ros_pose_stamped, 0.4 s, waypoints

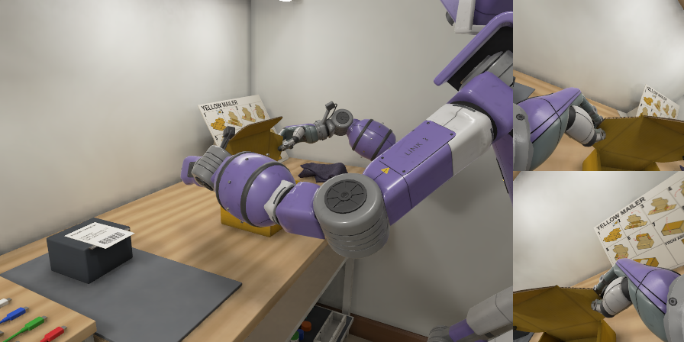R 626 -141 938, 20 89 -41, 98 -22 0, 0, tips 15 38 124, 24 50 125, 6 52 125, -10 41 57. L 641 176 937, 12 -90 -42, -99 -14 0, 0, tips 14 -38 124, 23 -49 125, 5 -51 125, -10 -41 57. Base. Camera 84 930 1214, 48 -83 -28, -86 -50 0
right_pose: {position: {x: 0.6262, y: -0.1414, z: 0.9375}, orientation: {x: -0.655, y: -0.525, z: -0.424, w: 0.341}}
right_gripper: {position: 0.0000}
right_thumb: {thumb_x: 0.0145, thumb_y: 0.0383, thumb_z: 0.1237}
right_index: {index_x: 0.0237, index_y: 0.0503, index_z: 0.1245}
right_middle: {middle_x: 0.0056, middle_y: 0.0517, middle_z: 0.1252}
right_ring: {ring_x: -0.0098, ring_y: 0.0414, ring_z: 0.0570}
left_pose: {position: {x: 0.6413, y: 0.1765, z: 0.9370}, orientation: {x: 0.635, y: -0.552, z: 0.407, w: 0.356}}
left_gripper: {position: 0.0000}
left_thumb: {thumb_x: 0.0140, thumb_y: -0.0375, thumb_z: 0.1240}
left_index: {index_x: 0.0226, index_y: -0.0494, index_z: 0.1253}
left_middle: {middle_x: 0.0049, middle_y: -0.0509, middle_z: 0.1253}
left_ring: {ring_x: -0.0101, ring_y: -0.0410, ring_z: 0.0574}
base: {forward: 0.0000, left: 0.0000, turn_left: 0.000}

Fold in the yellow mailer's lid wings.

right_pose: {position: {x: 0.6105, y: -0.1298, z: 0.9374}, orientation: {x: -0.717, y: -0.435, z: -0.464, w: 0.286}}
right_thumb: {thumb_x: 0.0171, thumb_y: 0.0563, thumb_z: 0.1164}
right_index: {index_x: 0.0218, index_y: 0.0433, index_z: 0.1217}
right_middle: {middle_x: 0.0053, middle_y: 0.0419, middle_z: 0.1200}
right_ring: {ring_x: -0.0108, ring_y: 0.0429, ring_z: 0.0556}
left_pose: {position: {x: 0.6225, y: 0.1641, z: 0.9369}, orientation: {x: 0.696, y: -0.467, z: 0.451, w: 0.306}}
left_thumb: {thumb_x: 0.0169, thumb_y: -0.0569, thumb_z: 0.1169}
left_index: {index_x: 0.0203, index_y: -0.0394, index_z: 0.1211}
left_middle: {middle_x: 0.0051, middle_y: -0.0410, middle_z: 0.1203}
left_ring: {ring_x: -0.0101, ring_y: -0.0427, ring_z: 0.0559}
base: {forward: -0.0001, left: 0.0000, turn_left: 0.000}
